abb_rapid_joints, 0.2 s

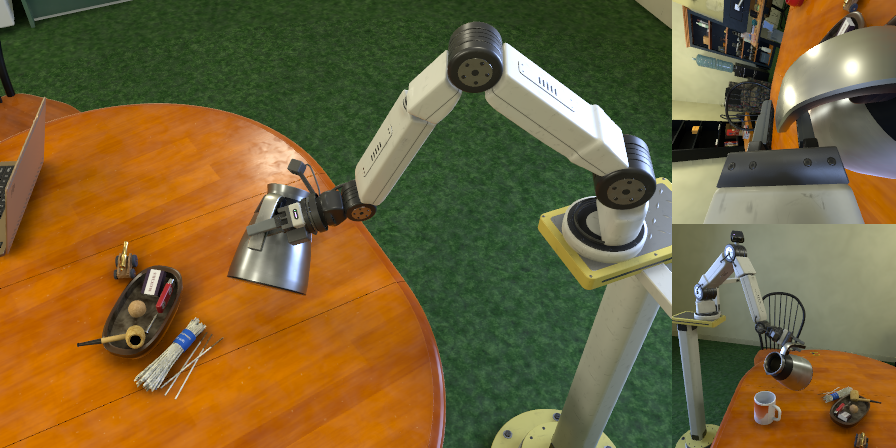R joints 28 46 109 -17 -50 67, 656 -237 248, 93 -23 -27, -35 -43 -83, 24. Camera 808 673 1220, -21 -65 -73, -94 35 -4
MoveAbsJ [27.6,45.9,109.4,-16.9,-50.2,67.0], vmax, fine, tool0;
g_MoveTo 23.9;

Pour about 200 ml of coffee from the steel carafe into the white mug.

MoveAbsJ [26.8,47.4,104.5,-7.2,-48.2,66.7], vmax, fine, tool0;
g_MoveTo 0.0;
